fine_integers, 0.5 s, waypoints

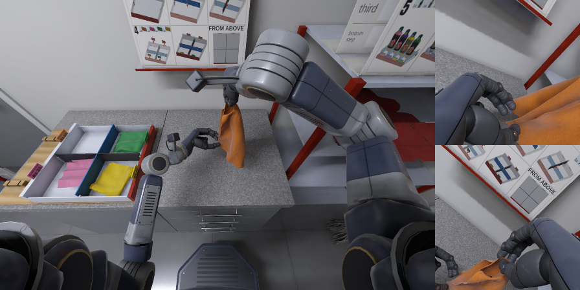R 472 -37 362, 25 3 -97, 96 13 25, 0, tips 16 45 122, 24 57 125, 6 56 124, -10 43 56, -22 42 51. L 494 3 169, 12 -93 -34, -99 -13 0, 20, tips 15 -30 123, 24 -64 125, 6 -64 125, -10 -40 65, -21 -39 59. Base. Head 0 52. Camera 109 0 638, 61 0 -79, 0 -100 0
47186,-3702,36246,19521,22241,2771,0,1558,4498,12203,2365,5705,12544,559,5589,12389,-1007,4332,5567,-2187,4207,5095,49423,283,16866,15721,-13797,11026,1973,1532,-2968,12338,2365,-6448,12479,636,-6435,12466,-980,-4030,6549,-2113,-3915,5899,0,0,0,-4,9076

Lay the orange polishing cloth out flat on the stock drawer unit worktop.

47180,-3694,36255,19521,22239,2772,0,1705,6041,11502,2144,4663,12150,582,4830,12010,-1024,4361,5543,-2147,4206,5098,48715,-952,17326,15722,-13807,11023,1976,1525,-2878,12466,2343,-6495,12551,635,-6485,12537,-977,-4022,6584,-2125,-3914,5942,-3,18,1,-10,9074
